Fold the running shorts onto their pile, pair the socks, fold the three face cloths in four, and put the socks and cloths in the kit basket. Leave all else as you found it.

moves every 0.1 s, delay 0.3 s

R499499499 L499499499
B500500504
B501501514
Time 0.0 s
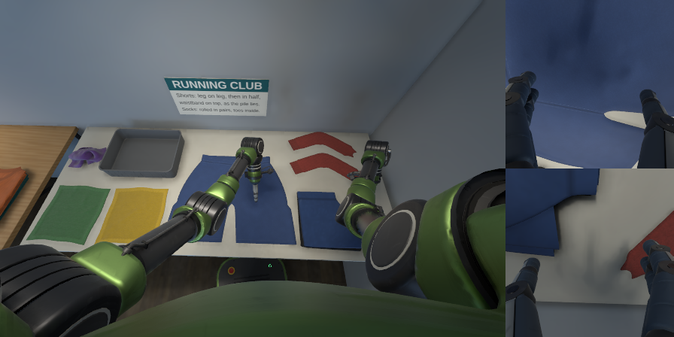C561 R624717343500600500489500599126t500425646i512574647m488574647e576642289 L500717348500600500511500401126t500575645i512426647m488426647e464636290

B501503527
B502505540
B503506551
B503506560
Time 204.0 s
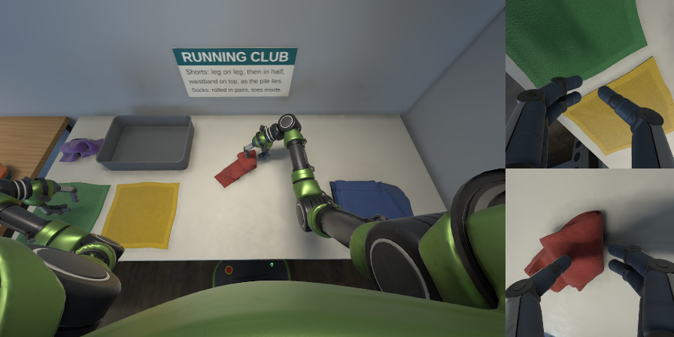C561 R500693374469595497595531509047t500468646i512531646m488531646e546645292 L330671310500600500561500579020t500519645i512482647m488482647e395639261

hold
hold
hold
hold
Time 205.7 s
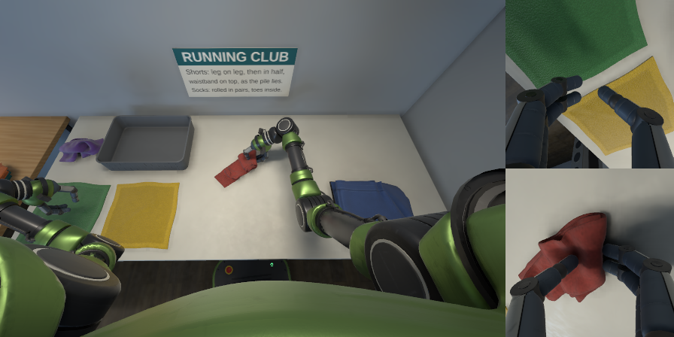C561 R499697374469595497595531509026t500479644i512522645m488522645e546645292 L330671310500600500561500579020t500519645i512482647m488482647e395639261

R501500499t500501502i500498501m500497501
R501500499i500497500
Rt500501501i500498500m500498500
R501501499t500503500i500496500m500496500
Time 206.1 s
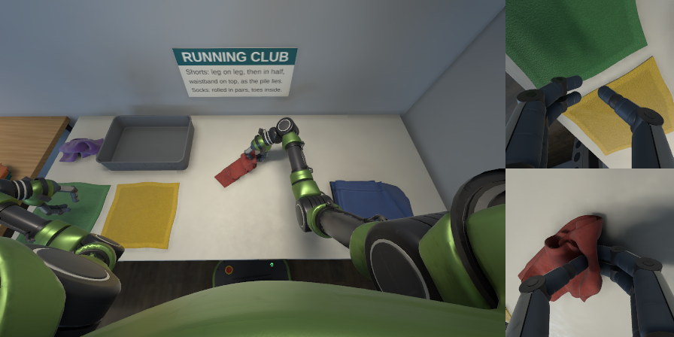C561 R499697374469595497595531509006t500490641i512513644m488513644e546645292 L330671310500600500561500579020t500519645i512482647m488482647e395639261

Rt500501500i500498500m500498499
Rt500507498i500493498m500493498
Rt500509497i500491497m500491497
Rt500516492i500485494m500485494
R501501499t500518490i500483493m500483493
Rt500523486i500479490m500479490
Rt500524485i500479489m500478489
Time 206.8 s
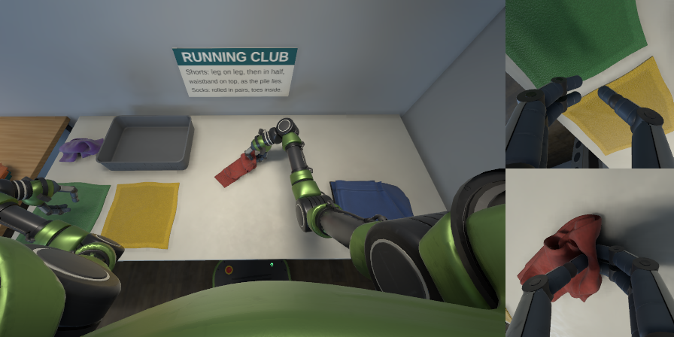C561 R500697374469595497595531509004t500491643i512512645m488512645e546645292 L330671310500600500561500579020t500519645i512482647m488482647e395639261

Ri500478489
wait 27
R500497499500499497500
R499494499501498493500
R497489500502496488500
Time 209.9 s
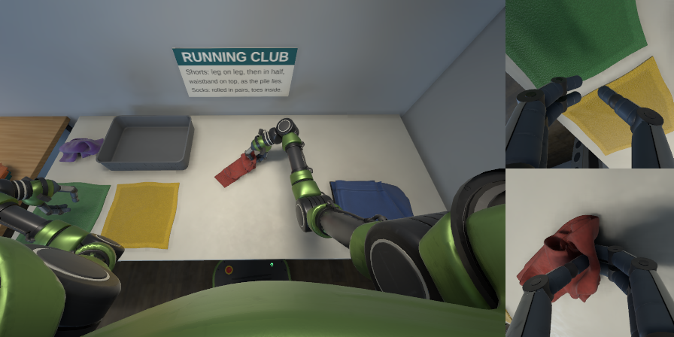C561 R500698374469595497595531509002t500492642i512511645m488511645e546645292 L330671310500600500561500579020t500519645i512482647m488482647e395639261

R496486500503495484500
R495484499503494482500
R495485498503494482500
R494487498503493482500
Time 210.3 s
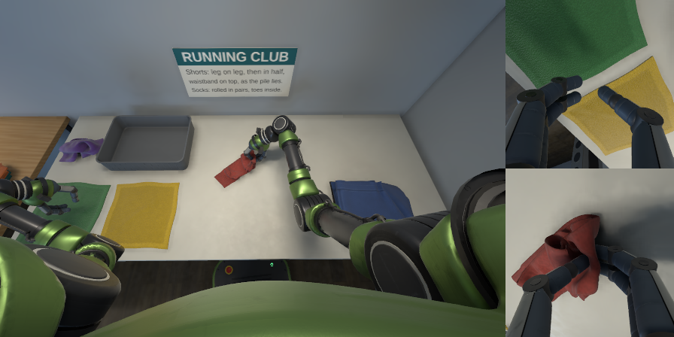C561 R499696374479598497597521513002t500492642i512511645m488511645e544644292 L330671310500600500561500579020t500519645i512482647m488482647e395639261

R494488498504493482500
R493489497504492482500
R492490496505492483500
R491491495505491484500
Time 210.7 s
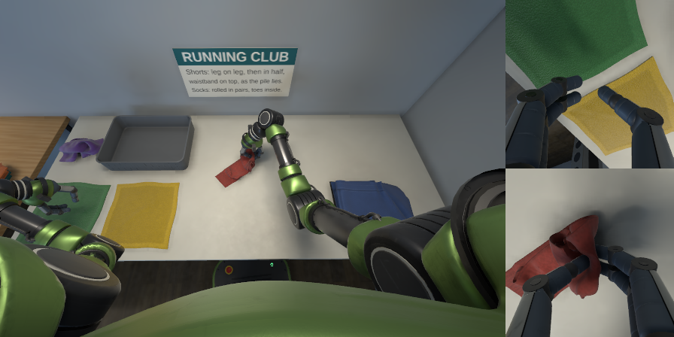C561 R497691374502600500598498521002t500492642i512511645m488511645e540643294 L330671310500600500561500579020t500519645i512482647m488482647e395639261

R491492495506491484500
R490493494506491484500
R490494494506491484500t500522487
R489496493506491484500
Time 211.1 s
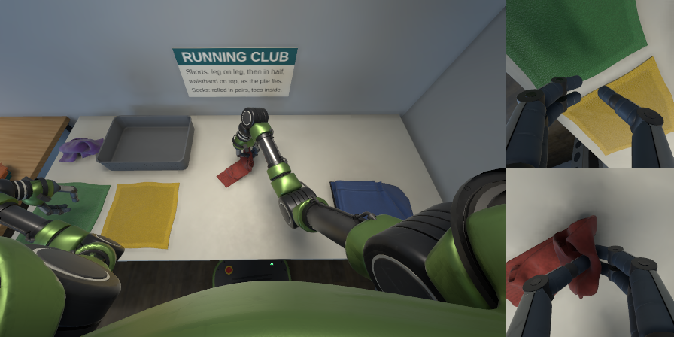C561 R495688373522597507592476530001t500493641i512511645m488511645e534641295 L330671310500600500561500579020t500519645i512482647m488482647e395639261

R489498493507491484500
R489500493508490484500
R489501492508490485500
R489502491508490485500
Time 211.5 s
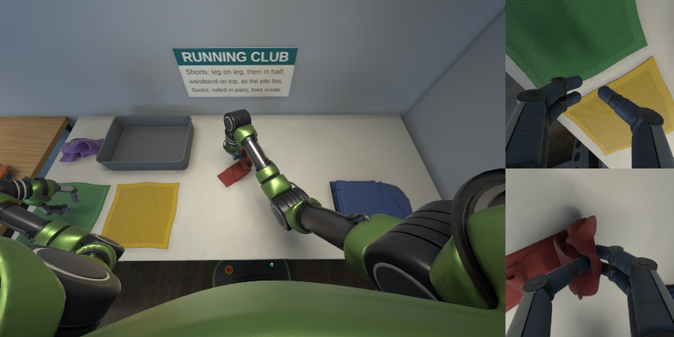C561 R491686371540590518582456537001t500494641i512511645m488512645e528640294 L330671310500600500561500579020t500519645i512482647m488482647e395639261

R488502490509490486500
R487503490510490487500
R486505489509490487500
R486508488508490489500
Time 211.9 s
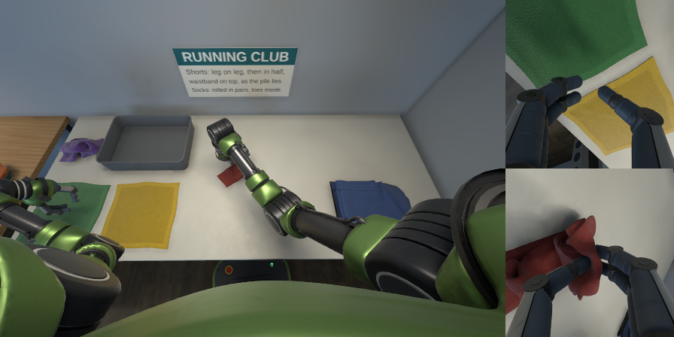C561 R487686369553578532567438541000t500494641i512511645m488512646e523640290 L331671310500600500561500579020t500519645i512482647m488482647e396639261

R487509488507490491500
R489511489506492494500
R491510491505493496500
R493509492503495497500
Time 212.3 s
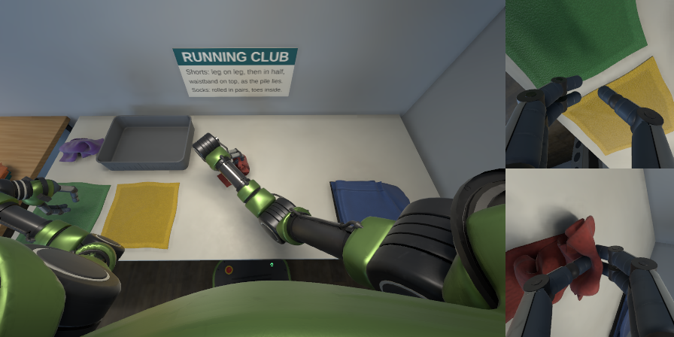C561 R482688366559566547551424541000t500494640i512512645m488512646e519641286 L331671310500600500561500579020t500519645i512482647m488482647e396639261

R495507494502496498500
R498504496
hold
hold
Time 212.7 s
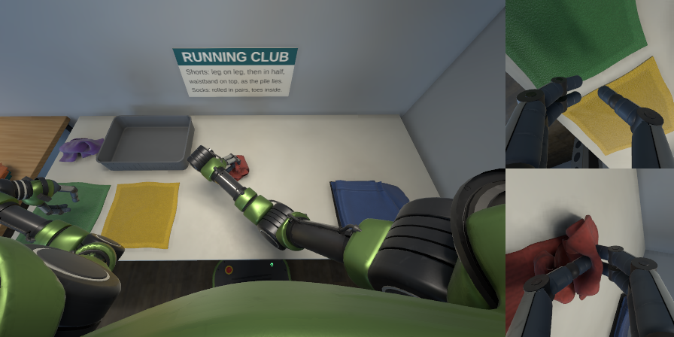C561 R479692363559559555543420541000t500495640i512512645m488512646e518642282 L331671310500600500561500579020t500519645i512482647m488482647e396639261

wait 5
R499500497
R497501495501498499500
R495502494
R495502494501497499500
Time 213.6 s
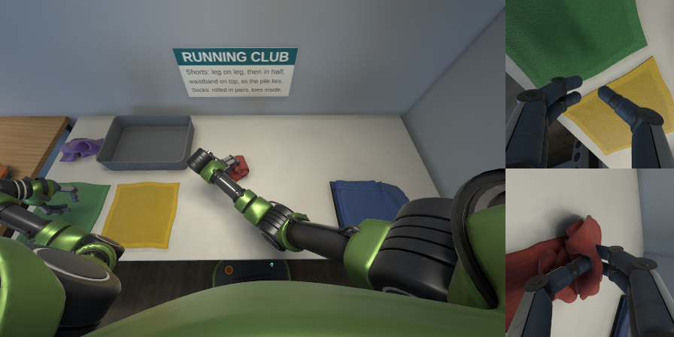C561 R478692362558559556542419541000t500495640i512512645m488512646e518643281 L331671310500600500561500579020t500519645i512482647m488482647e396639261

R497501496
hold
hold
hold
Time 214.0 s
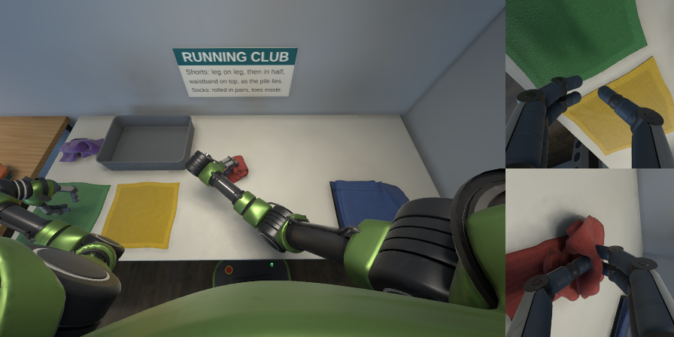C561 R476693361558558558541418541000t500495640i512512645m488512646e518643280 L331671310500600500561500579020t500519645i512482647m488482647e396639261

R502499500t500518490i500480490m500480490
R503498501t500506498i500490496m500490496
R504496503t500492504i500502500m500502500
R505495503t500486505i500507501m500506501
R505495503499500501500t500483504i500510501m500510501
R504495503t500487503i500507501m500507501
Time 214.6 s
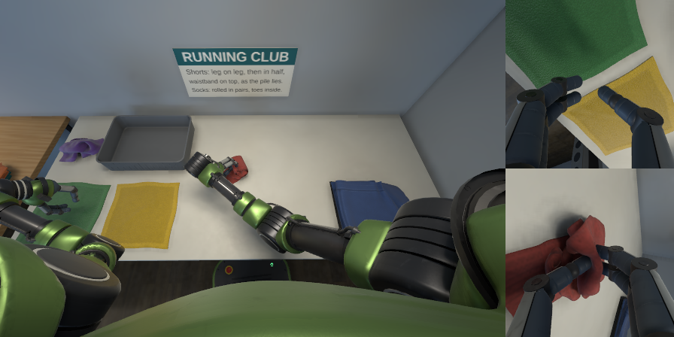C561 R476693361557557558540418541001t500494641i512512646m488512646e518643280 L331671310500600500561500579020t500519645i512482647m488482647e396639261

R503496503499500501500t500492501i500507500m500507500
R502496502499500501500t500497500i500504500
R502496501498500502500t500496499i500505500m500505500
R502495500498500502500t500496499
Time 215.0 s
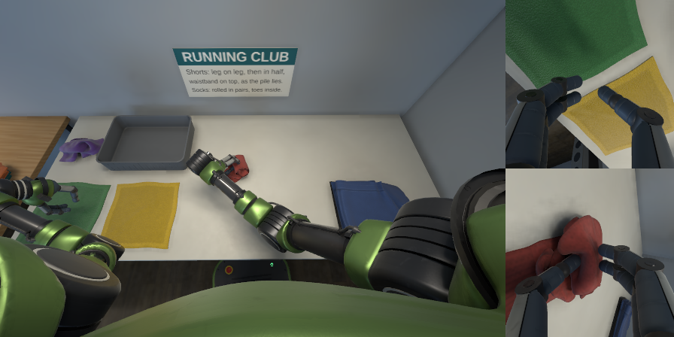C561 R478692362557558558541419542025t500478646i512520647m488520647e519643280 L331671310500600500561500579020t500519645i512482647m488482647e396639261

R502496500498500503500t500495500i500505500m500505500
R502496499497500503500
R500496498496500504500t500496500i500505500m500505500
R498496496494500505500t500496500i500504500m500504500
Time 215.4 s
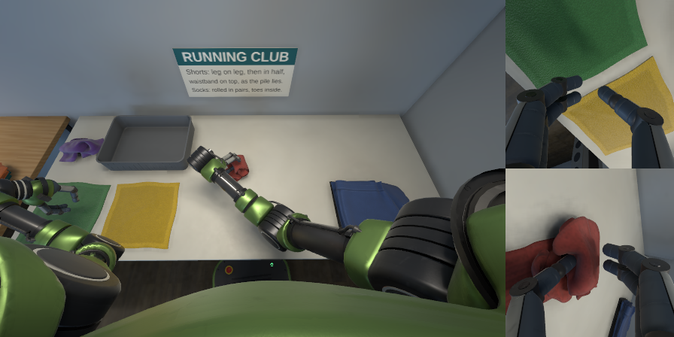C561 R478691363556561557542420544035t500473645i512525647m488525647e519643281 L331671310500600500561500579020t500519645i512482647m488482647e396639261

R494496493491500509500t500495500i500505500m500505500
R492496490488500512500
R494495492486500514500t500496500i500504500m500504500
R498493496485500515500t500497500i500504500m500504500
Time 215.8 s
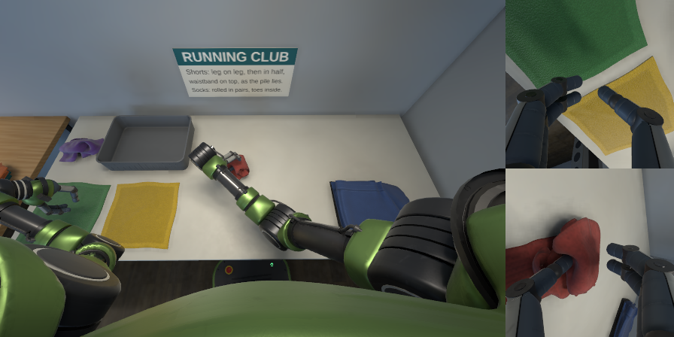C561 R478690362553566554546425547044t500469645i512530647m488530647e520643282 L331671310500600500561500579020t500519645i512482647m488482647e396639261

R501491499484500515500t500497500
R502488501484500515500t500497500i500503500m500503500
R503485502484500515500
R504482502485500515500i500502500m500502500
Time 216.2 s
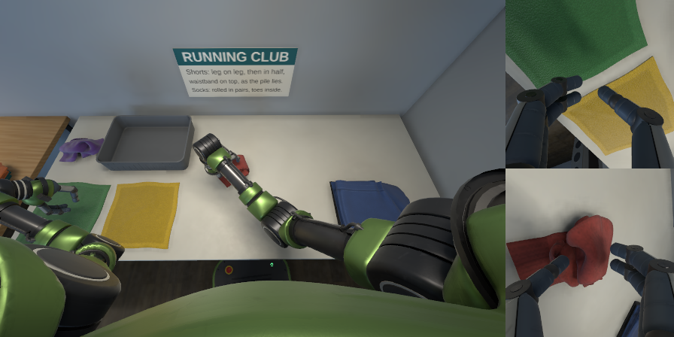C561 R475688360541581542556441558053t500464645i512534647m488534647e521643284 L331671310500600500561500579020t500519645i512482647m488482647e396639261

R505481503486500514500
R505482503487500512500
R505485503490500510500
R504488503492500508500
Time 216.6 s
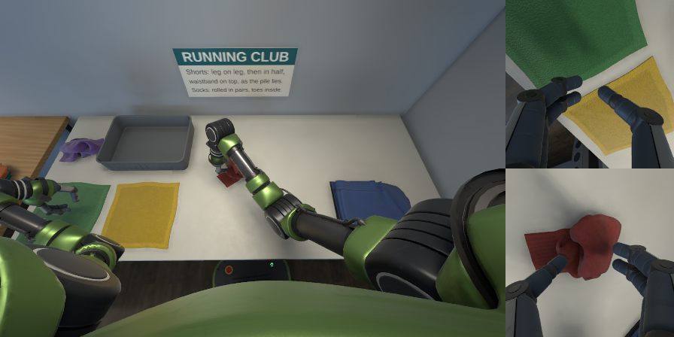C561 R475684360524594525565465567058t500462645i512537647m488537647e524641289 L331671310500600500561500579020t500519645i512482647m488482647e396639261

R503492501
R502496500
hold
hold
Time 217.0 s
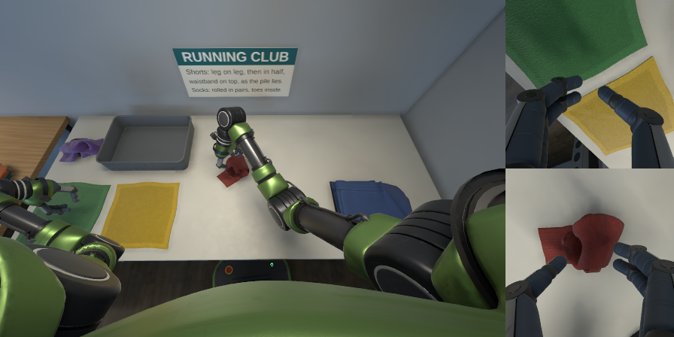C561 R476679361511599512569484571059t500461645i512538647m488538647e526639294 L331671310500600500561500579020t500519645i512482647m488482647e395639261

hold
hold
R501500499
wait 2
R505501501498504502500
R509501503496507505500
R514503505493510508500
R517504507491512511500
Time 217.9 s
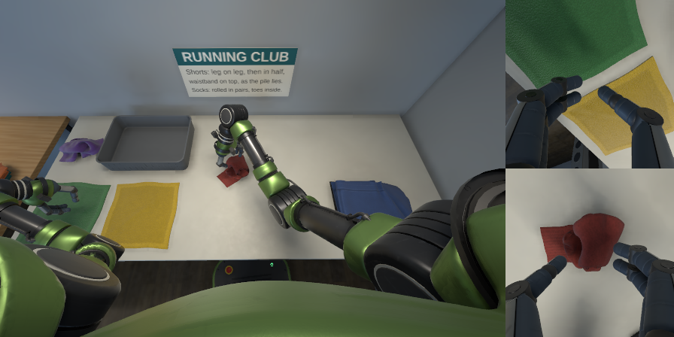C561 R476678361510599510569486571059t500461645i512538647m488538647e526639295 L331671310500600500561500579020t500519645i512482647m488482647e395639261

R519506507489513513500
R518507507489513514500
R517508505489511515500
R515509504490509516500
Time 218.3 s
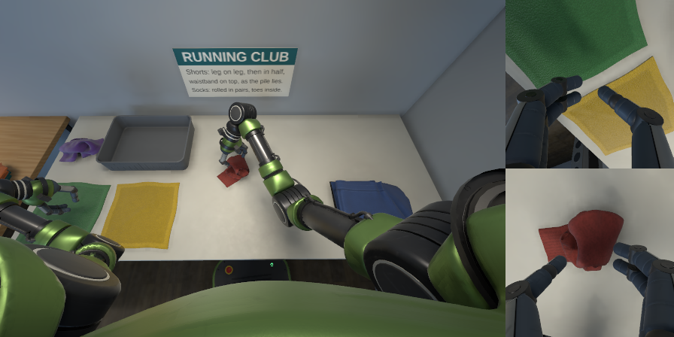C561 R480679363502600502577497564059t500461645i512538647m488538647e530639296 L331671310500600500561500579020t500519645i512482647m488482647e396639261

R514511503490508517500
R513514503491508517500t500501500i500499500m500499500
R510518501493506514500
R506522500495504510500
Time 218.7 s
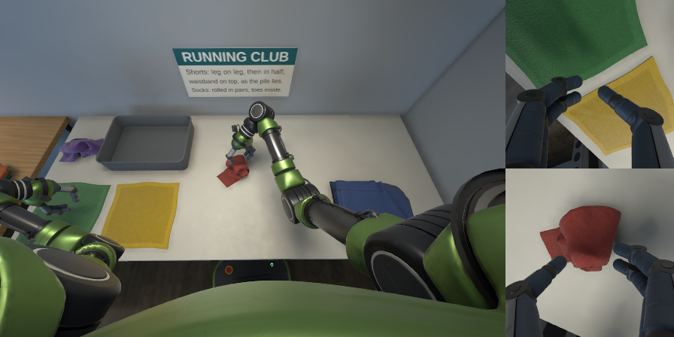C561 R485682364484598489584520551059t500461645i512538647m488538647e536640298 L330671310500600500561500579020t500519645i512482647m488482647e395639261

R502523498t500504500i500497500m500497500
R498521498t500501500i500499500m500499500
R497516497
R497512497
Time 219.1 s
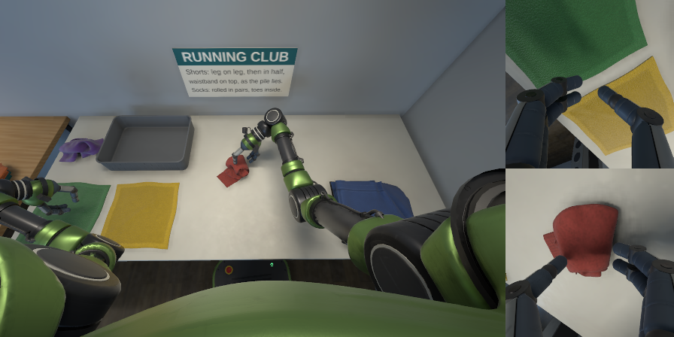C561 R488688365465592482582539542058t500462645i512537647m488537647e541641298 L330671310500600500561500579020t500519645i512482647m488482647e395639261

Rt500499500
hold
R501500499
hold
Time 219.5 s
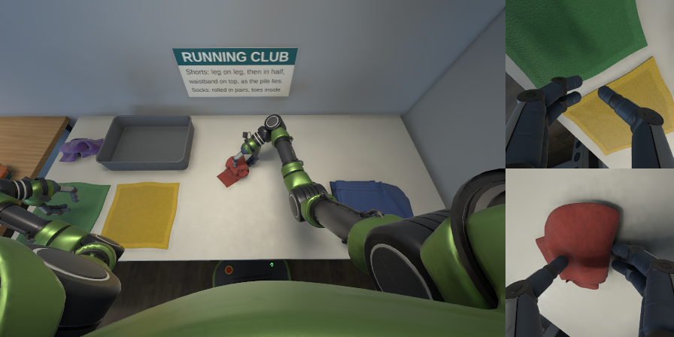C561 R487695365464591481582541541055t500463645i512536647m488536647e541640298 L330671310500600500561500579020t500519645i512482647m488482647e395639261

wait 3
Rt500501500i500499500m500499500
Rt500506499i500496499m500495499
R501500499t500512498i500491499m500490499
Rt500503500i500497500m500497500
Rt500508499i500493499m500493499
Rt500510498i500490498m500491498
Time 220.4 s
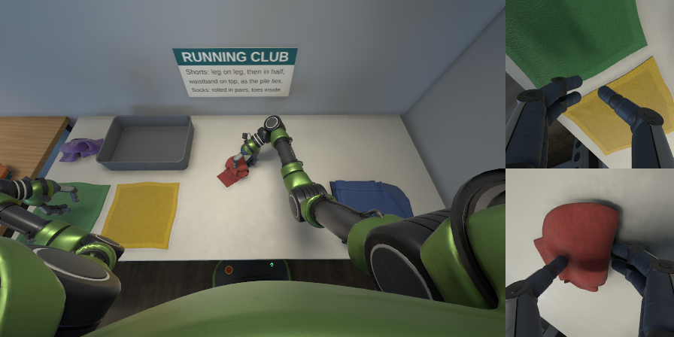C561 R487696365464591481582541541054t500464645i512535647m488535647e541641298 L330671310500600500561500579020t500519645i512482647m488482647e395639261

Rt500509498i500492499m500492499
R501500499i500495500
Rt500501501
R500501499t500499502i500500501m500501501
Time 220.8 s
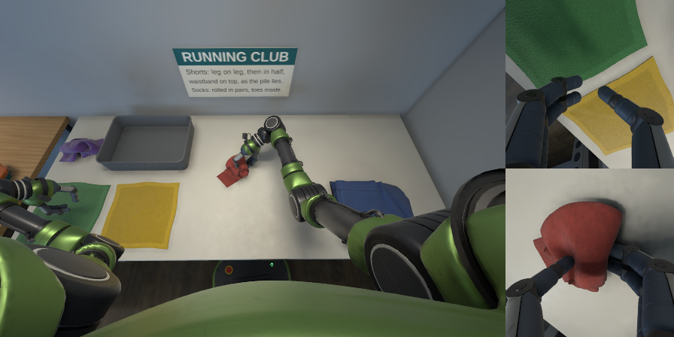C561 R487696364464591481582541541035t500474644i512527645m488526645e541641298 L330671310500600500561500579020t500519645i512482647m488482647e395639261

Rt500496502i500502501m500502501
Rt500495502i500503501m500503501
R501500499t500498502i500501501m500501501
Rt500503500i500498500m500498500
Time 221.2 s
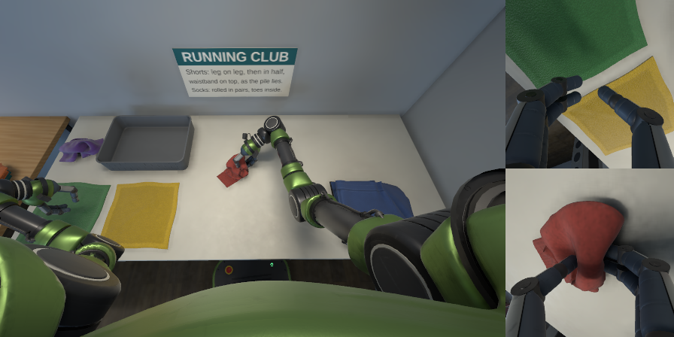C561 R487696364464591481582541541028t500477644i512523646m488523646e541640298 L330671310500600500561500579020t500519645i512482647m488482647e395639261

R501500499t500510497i500493498m500493498
Rt500516495i500488497m500488497
Rt500510496i500492498m500492498
Rt500510497i500492498m500492498
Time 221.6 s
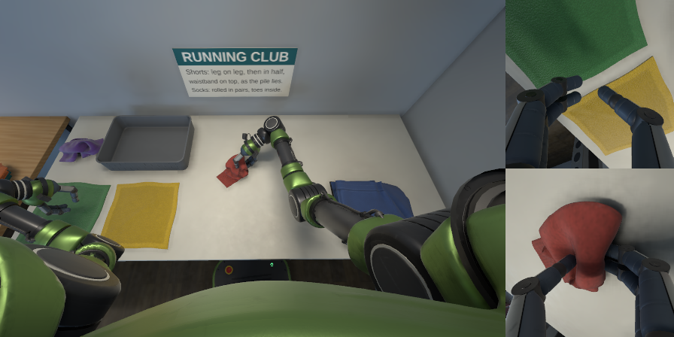C561 R487696364464591481582541541031t500476646i512524646m488523646e541640298 L330671310500600500561500579020t500519645i512482647m488482647e395639261

R501500499t500504499i500496499m500496499
Rt500507498i500494499m500494499
R501501499
Rt500514494i500489496m500489496
Rt500516493i500486495m500486495
Rt500515494i500488496m500487496
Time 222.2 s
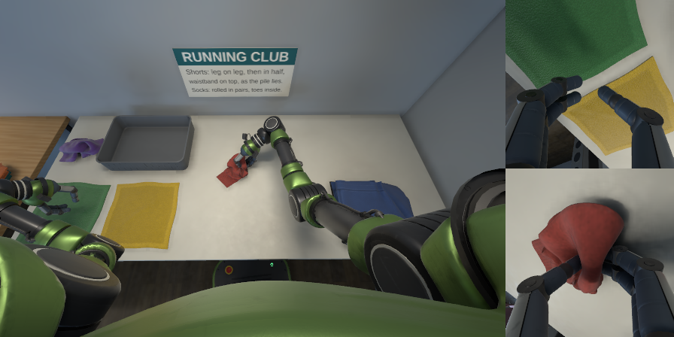C561 R487697364464591481582541541012t500486643i512515645m488516645e541640299 L330671310500600500561500579020t500519645i512482647m488482647e395639261

R501501499t500522488i500482492m500481492
Ri500481492
Rt500524487i500480491m500480491
R501501499t500524487i500480491
Ri500480491m500479490
hold
R500501499
R500502499
hold
